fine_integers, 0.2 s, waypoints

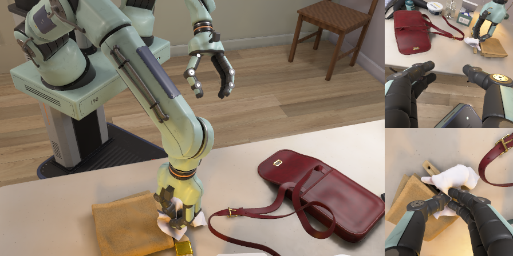R 648 -379 45, -11 1 -99, 99 -1 -11, 0, tips 0 -8 178, 15 7 178, -15 8 179. L 537 -28 178, 52 -52 -67, -54 -81 21, 61, tips 0 43 177, 15 -41 178, -15 -41 178. Camera 959 -828 790, -40 65 -64, 84 54 4
64809,-37918,4455,-21756,-21465,1145,0,0,-805,17766,1517,669,17841,-1517,759,17868,53658,-2750,17794,24708,-6231,9636,6132,0,4274,17682,1517,-4108,17836,-1517,-4108,17836

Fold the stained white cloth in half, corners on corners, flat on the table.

64777,-37826,6438,-21754,-21462,1158,45,0,1677,16408,1517,-1101,16978,-1517,-1026,16995,53664,-2504,17540,23210,-8554,10111,5277,0,3774,17682,1517,-3608,17836,-1517,-3608,17836
